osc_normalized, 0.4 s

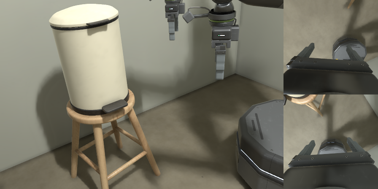R 545 -19 687, 0 0 -100, 0 -100 0, 110. L 374 322 688, 0 0 -100, 0 -100 0, 110. Camera 402 1048 1005, 24 -84 -48, -97 -23 -9

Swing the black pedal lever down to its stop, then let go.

[-0.001, -0.001, -0.048, 0.000, 0.000, 0.000, -1.00, -0.001, -0.002, -0.047, 0.000, 0.000, 0.000, -1.00]
